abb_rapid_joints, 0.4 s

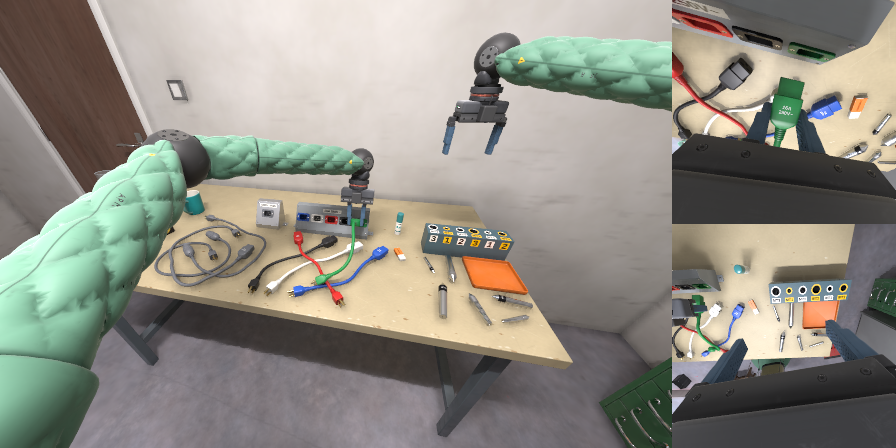R joints 123 51 -107 92 -70 98 -141, 801 -364 372, 0 0 -100, 0 -100 0, 110. L joints 101 14 -107 76 -65 88 -132, 837 -63 107, -25 5 -97, -18 -98 0, 34. Torso joints 564. Camera 154 -3 543, 84 1 -55, 1 -100 0
T_ROB_R: MoveAbsJ [123.0,51.4,-107.0,92.0,-70.0,98.3,-140.9], vmax, fine, tool0;
T_ROB_R: g_MoveTo 110.0;
T_ROB_L: MoveAbsJ [101.2,13.5,-107.3,76.1,-65.0,88.4,-132.2], vmax, fine, tool0;
T_ROB_L: g_MoveTo 33.9;
Set_torso [564.1];

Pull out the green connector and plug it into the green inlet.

T_ROB_R: MoveAbsJ [123.0,51.3,-107.0,92.0,-70.0,98.3,-140.9], vmax, fine, tool0;
T_ROB_L: MoveAbsJ [99.9,11.3,-107.1,72.5,-65.3,88.5,-133.2], vmax, fine, tool0;
T_ROB_L: g_MoveTo 23.9;
